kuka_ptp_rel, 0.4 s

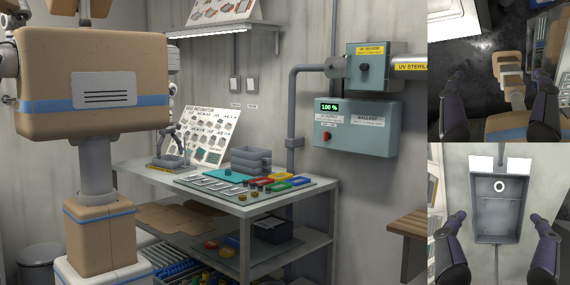R joints 89 8 124 60 60 22 94, 410 -496 69, -14 -3 -99, -22 97 1, 120, tips 0 -69 145, 0 68 146. L joints 142 1 -129 83 -60 55 -102, 430 123 398, 1 0 -100, -1 -100 0, 126, tips 0 75 146, 0 -74 147. Torso joints 637. Base. Camera -1223 432 458, 80 -58 -18, -59 -81 -1

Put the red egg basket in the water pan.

R: PTP_REL {A1 11.94, A2 -4.13, A3 -7.47, A4 11.37, A5 7.14, A6 3.64, A7 -4.61}
R: GRIP(119.6)
L: PTP_REL {A1 -0.01, A2 -0.13, A3 0.00, A4 -0.11, A5 -0.01, A6 0.07, A7 0.02}
